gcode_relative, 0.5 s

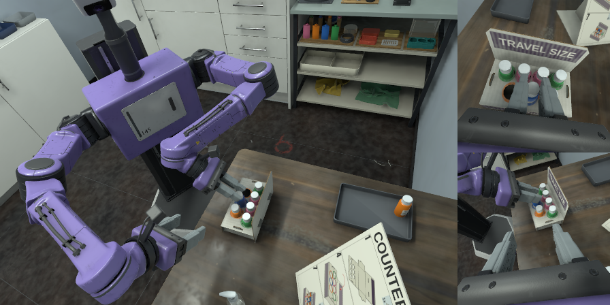R 590 -129 207, -31 70 -64, 91 41 0, 60. L 526 42 99, 66 42 -62, 54 -84 0, 21. Base. Camera 943 -143 777, -61 28 -74, 57 81 -17

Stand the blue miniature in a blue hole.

T2 G91 G1 X0.4 Y-0.1 Z-8.6 A0.0 B0.0 C0.0 S36.0
